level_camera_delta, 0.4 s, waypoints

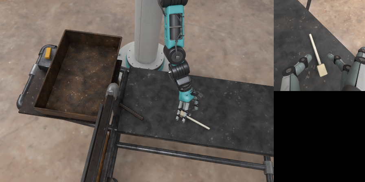R 284 1027 515, 37 79 -48, -73 -7 -68, 33, tips 0 -25 122, 19 85 110, 0 23 123, -19 85 110. Camera 1593, 2 86 51, 100 -3 0

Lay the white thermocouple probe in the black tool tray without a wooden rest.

R500555505500500500493t500505499i500500500m500495500r500500500
